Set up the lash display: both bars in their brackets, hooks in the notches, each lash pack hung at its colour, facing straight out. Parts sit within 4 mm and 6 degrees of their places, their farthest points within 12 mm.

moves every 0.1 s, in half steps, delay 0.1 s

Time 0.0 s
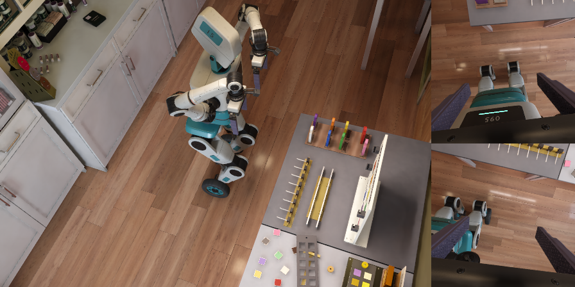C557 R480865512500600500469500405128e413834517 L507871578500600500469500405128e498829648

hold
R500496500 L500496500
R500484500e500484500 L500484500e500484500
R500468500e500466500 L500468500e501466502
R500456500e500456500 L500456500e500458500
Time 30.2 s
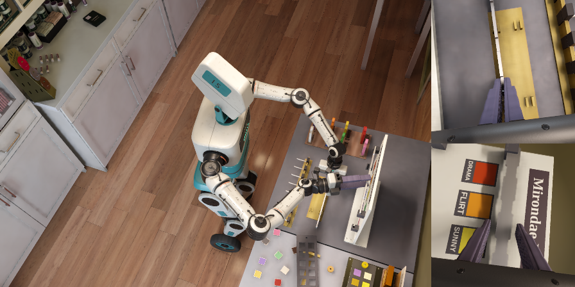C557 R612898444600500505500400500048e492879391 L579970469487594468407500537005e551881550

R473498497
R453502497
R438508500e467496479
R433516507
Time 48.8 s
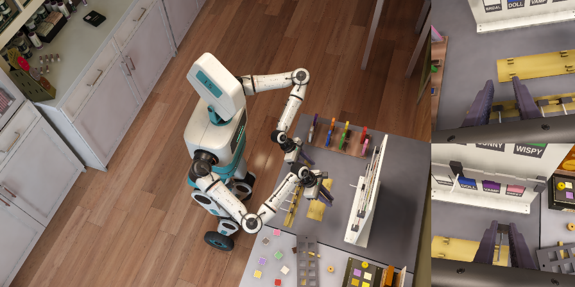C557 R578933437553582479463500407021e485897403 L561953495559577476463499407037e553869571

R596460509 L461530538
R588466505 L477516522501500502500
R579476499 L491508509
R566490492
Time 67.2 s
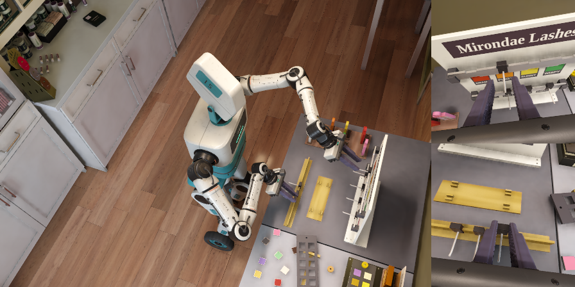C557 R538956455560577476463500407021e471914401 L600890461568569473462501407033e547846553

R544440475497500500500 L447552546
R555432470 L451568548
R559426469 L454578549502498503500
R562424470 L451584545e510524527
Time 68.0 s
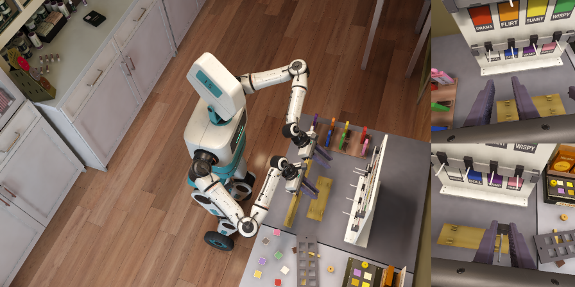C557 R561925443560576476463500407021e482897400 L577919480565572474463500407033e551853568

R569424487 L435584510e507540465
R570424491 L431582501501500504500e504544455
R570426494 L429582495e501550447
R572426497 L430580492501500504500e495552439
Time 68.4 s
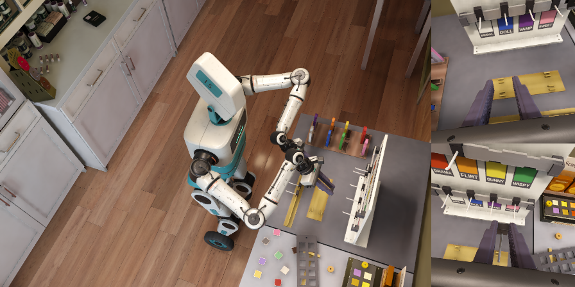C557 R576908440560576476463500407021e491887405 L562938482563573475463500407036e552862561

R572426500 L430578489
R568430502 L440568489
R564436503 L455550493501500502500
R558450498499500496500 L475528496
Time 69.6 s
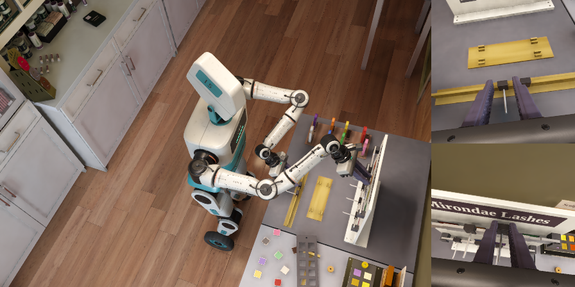C557 R608885438561575476463500407021e505867426 L544958479562575476463500407036e550878546

R502508499501502504500 L508514501501502502500
R502514499502502506500 L513528501
R500516500 L512532499501502502500
R499520498 L509528496501502502478e500508500
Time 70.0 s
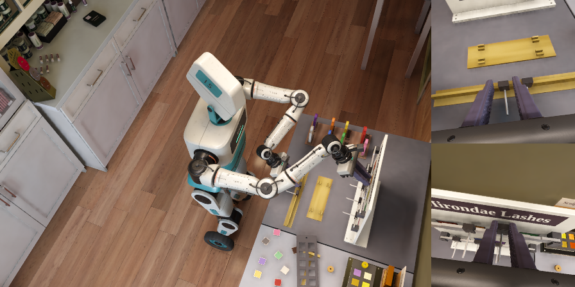C557 R608886437559577476462500407021e505866427 L545961479561575475462500407036e550879547

R500520497 L505518496
R500520500e497506492 L502508499
R500518500
R500516500
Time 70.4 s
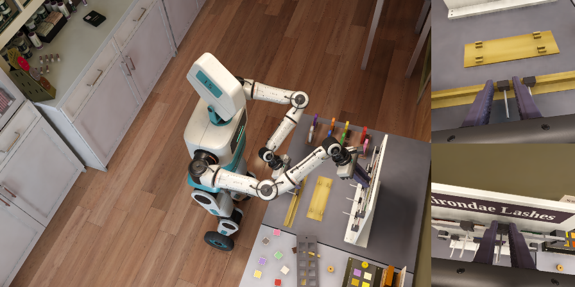C557 R608891437559577476462500407021e505869426 L547965479560576475462501408033e550881546

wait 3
L500500500500500500504
hold
hold
R501502502501500502512
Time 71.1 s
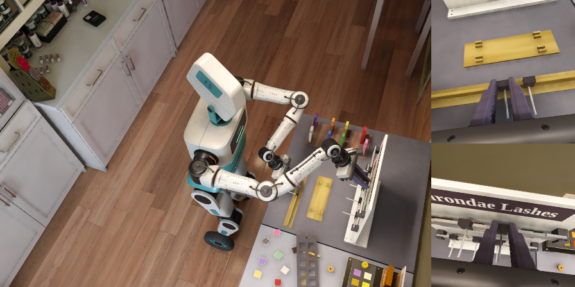C557 R608893437559577476462500408021e505870425 L547965479560576475462501408021e550881547

hold
hold
hold
hold
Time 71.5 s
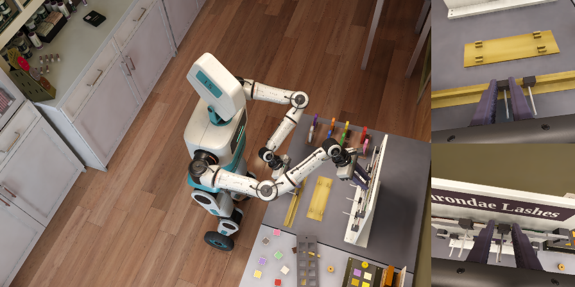C557 R608893437558577476462500408033e505870426 L547966479560576475462501408022e550881547

hold
L500492500
L501476502
L501462502
L503454500e504468509
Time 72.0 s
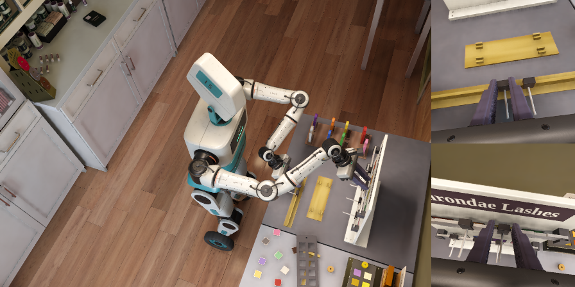C557 R608893437558577476462500408033e505870426 L547963479560576475462500408022e550880547

R491498504 L510450500e505464511
R473494510 L518450501e505460516
R451490518 L534448502
R432486525 L554440503
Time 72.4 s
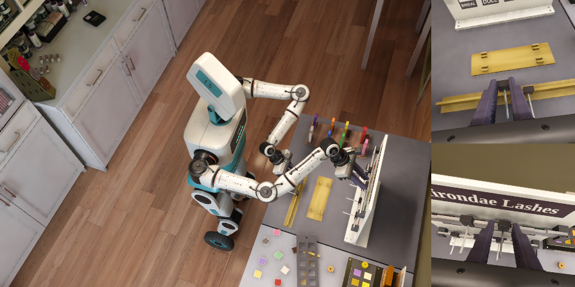C557 R605892438559577476462500408033e504870424 L549953479560576475462500408022e551872550

R422500525 L565434504
R423514519 L572428504e502452553
R427534511 L575428505e498452551
R429552505 L574428503e496460545
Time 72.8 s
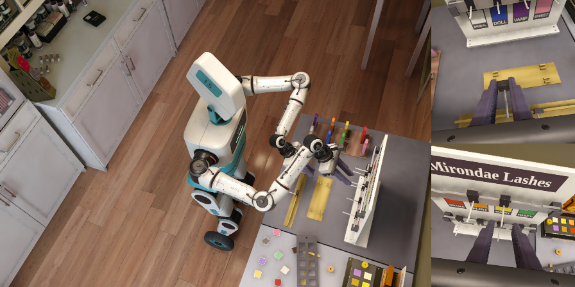C557 R589892443559577476462500407033e500875415 L562938480560576475461500408022e552862561

R430568499 L574426500499498498500e494464536
R430578496 L573426499
R432584498500500503500 L571426495
R432586505 L572426494
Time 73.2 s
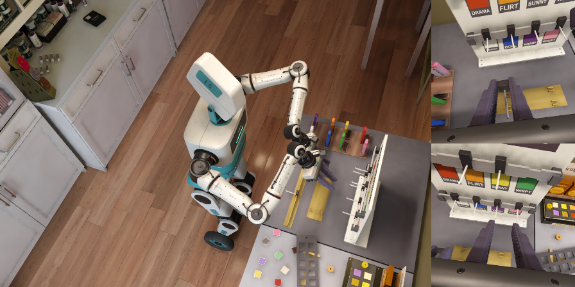C557 R574905444559577476462500407033e492885406 L579922480560576475462500407022e551854569

R436586514500500503503e465546479 L571424493
R439584522e471542487 L570424491
R442584532e478544497 L569424487
R445584540 L570424484500500500500
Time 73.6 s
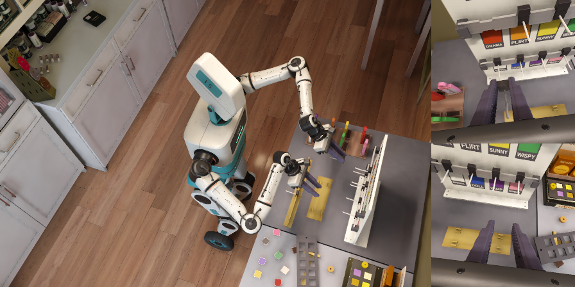C557 R560924446559577476462500407033e484896401 L595905479560576475462500407022e549849570

R450582547 L565428484
R454580553 L561434485
R456580555 L557446486e491484464
R458578555501498502500 L552464487
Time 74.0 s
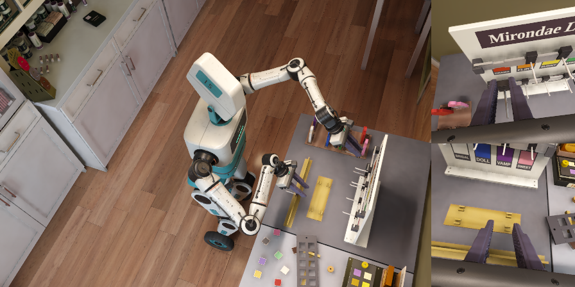C557 R548942456559577476462499407036e482907405 L609889475560576475462500407022e548846564

R464568549 L547482486
R473550537 L541498485
R484530522 L531504488
R493512508 L515502494
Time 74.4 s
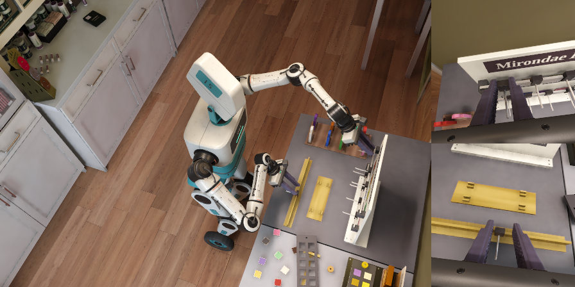C557 R540957467559578476463499407036e481917412 L619885472560576475462500407022e547846556

hold
hold
hold
R506514498e500496497 L500510500501500502500
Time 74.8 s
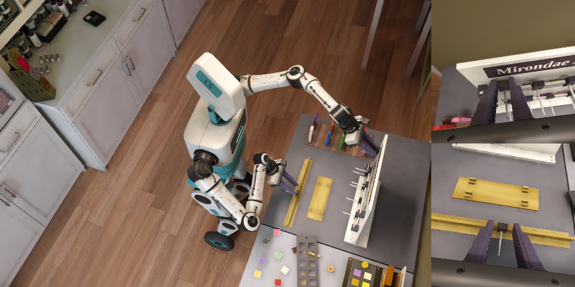C557 R539958468558578476463500407036e480918412 L621885471560576475462500407022e547847554

R511528495500500503500 L500520500
R511532495 L500526500501502502500
R508530497500500500478 L500526500
R506518498 L498524501
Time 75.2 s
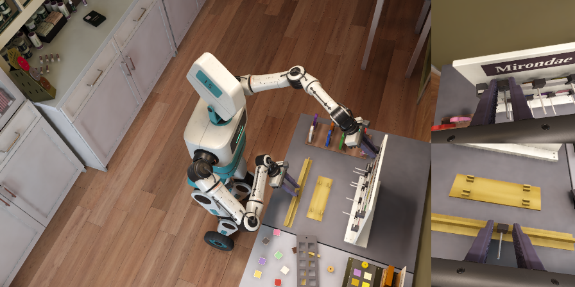C557 R541963467557578476463499407036e480918412 L621888471560577475462500408022e548848554

R503508498 L500522500
L500514500
hold
hold
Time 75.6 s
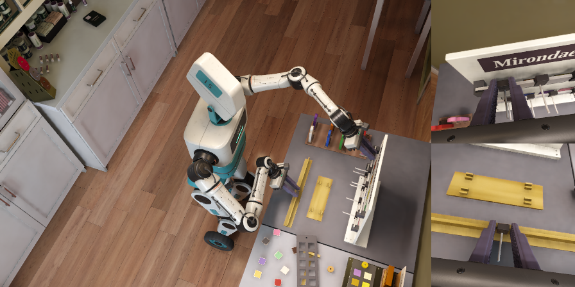C557 R542966467558578476463499407022e479918412 L621892471560576475461500408022e548850555

hold
hold
R500500500500500500504
hold
hold
L500502500501500502512
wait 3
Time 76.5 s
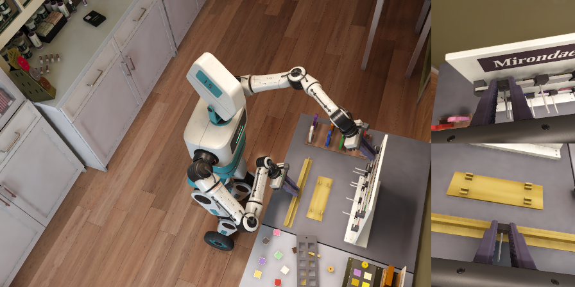C557 R542966467558578476463499407021e479919412 L621892471559577476461500408022e548850555

hold
hold
R500492500 L490496503
R500476500 L473492510
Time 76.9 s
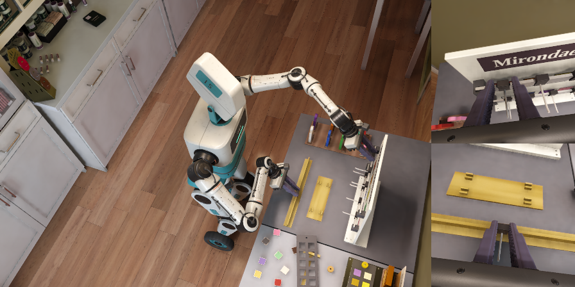C557 R542966467558578476463499407021e479919412 L621893472559577476461500408034e548850555

R500460500 L452488523e497476544
R500452500 L434486536
R506450495 L427494546500500500511
R513450488e516472491 L432506552501500502500
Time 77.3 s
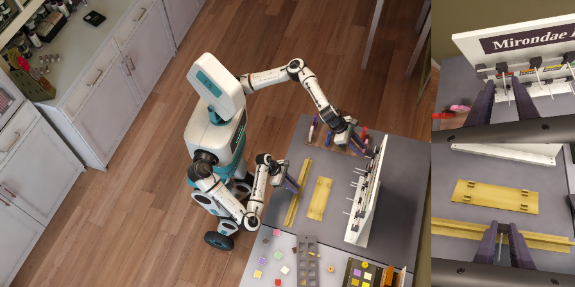C557 R542957467558578477463499407021e481916412 L609890477560576475461501408034e548846564

R526446478 L442522560501498504500
R540438466 L452540570502498506500
R551434458 L458552578503500508500e494514576
R556428454 L458558582503500508500e489516580
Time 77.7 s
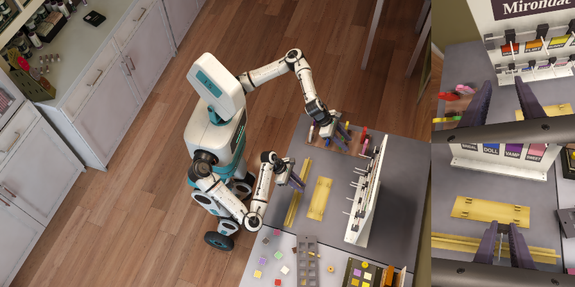C557 R549944461558578476463499407021e484910409 L597896491558578476462500408045e548846579

R555426453500500500500 L458558582503500508500
R555424453 L460558584
R556426454 L460560584504498505500
R556426454e513448491 L461560583503498508500
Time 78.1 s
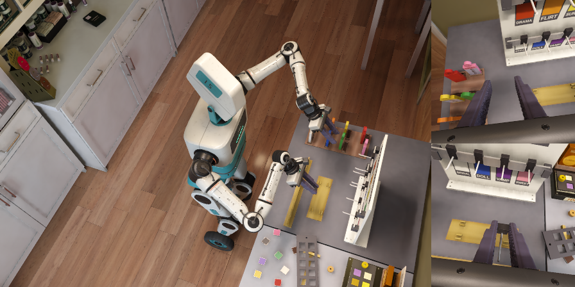C557 R561927450557579477463499407021e486900405 L588909510555580477462500408045e544851597

R555426453 L461558583503500508500
R555424453 L458558582503500508500
R554424456 L460560584
R554426456 L461558583504498505500e447534573
